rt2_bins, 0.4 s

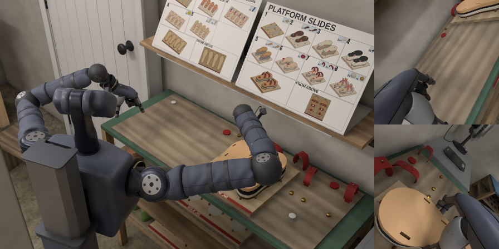R 405 -482 881, -5 2 -100, -31 -95 0, 74, tips 15 2 124, 24 93 125, 6 88 125, -10 43 56, -22 42 51. L 492 111 921, 0 0 -100, -64 77 0, 63, tips 15 6 124, 15 -100 125, 6 -43 74, -10 -41 66, -22 -39 60. Base. Camera -837 -717 1991, 74 32 -59, 39 -92 -1

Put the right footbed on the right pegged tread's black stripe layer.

0 128 128 122 128 128 128 98 128 128 128 128 128 128 128 128 128 128 128 128 128 128 128 128 128 128 128 128 128 87 128 128 128 128 128 128 128 128 128 128 128 128 128 128 128 128 128 128
